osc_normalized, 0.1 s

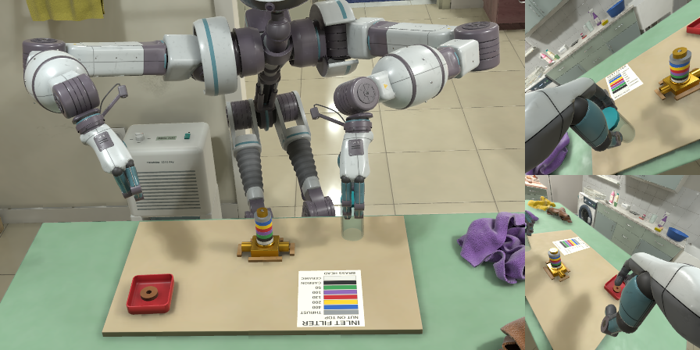R 734 -469 200, -3 23 -97, 98 18 1, 30, tips 24 24 133, 25 93 135, 8 54 93. L 805 22 108, 0 0 -100, -97 22 0, 46, tips 22 -26 153, 34 -92 155, 9 -93 154. Camera 2145 -396 1103, -83 13 -54, 20 98 -8

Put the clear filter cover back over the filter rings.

[0.000, 0.000, 0.000, 0.000, 0.000, 0.000, 0.50, 0.000, 0.000, 0.000, 0.000, 0.000, 0.000, 0.000, 0.000, 0.000, 0.000, 0.000, 0.026, -0.001, 0.000, 0.095, 0.48, 0.000, 0.000, 0.000, 0.000, 0.000, 0.000, 0.000, 0.000, 0.000]
